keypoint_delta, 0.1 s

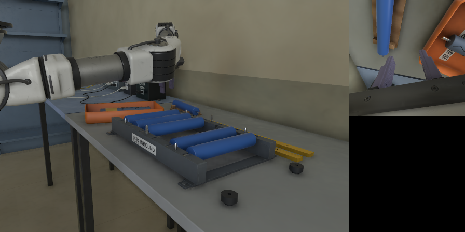R -28 137 1051, 3 96 28, -60 24 -76, 47. Base. Camera 1043, 0 24 97, 100 -2 0

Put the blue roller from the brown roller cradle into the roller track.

R536502507486497509472492519 B500500500
